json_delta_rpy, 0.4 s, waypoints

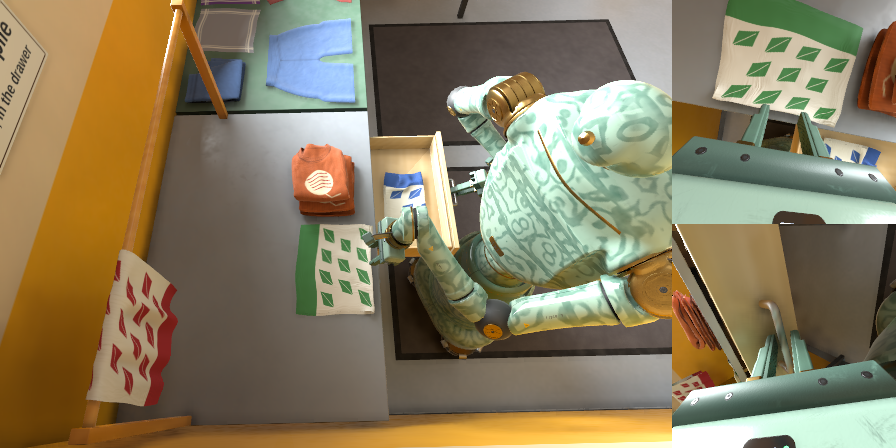R 69 -266 721, 76 -30 -57, -54 21 -82, 20. L 469 -113 910, 35 -13 -93, -38 -93 -1, 40. Base. Camera 695 180 1896, -15 -38 -91, -92 39 -1

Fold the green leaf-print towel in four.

{"right": {"position": {"x": -1.8, "y": 0.8, "z": 2.0}, "rotation": {"roll": 0.3, "pitch": 0.5, "yaw": 0.3}, "grip": 0.24}, "left": {"position": {"x": 1.2, "y": -0.4, "z": 0.2}}, "base": {"forward": 0.1, "left": -0.1, "turn_left": 0.0}}
